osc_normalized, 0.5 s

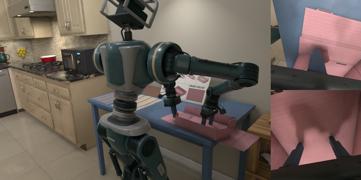R 375 -240 816, 1 17 -99, -100 8 0, 69. L 337 -43 835, -3 -21 -98, 100 -8 -1, 0. Base. Camera -673 -778 1374, 65 70 -28, 72 -69 -7

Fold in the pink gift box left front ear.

[0.000, 0.000, 0.000, 0.000, 0.000, 0.000, -0.27, 0.046, -0.293, 0.001, 0.000, 0.000, 0.000, 1.00, 0.000, 0.000, 0.000]
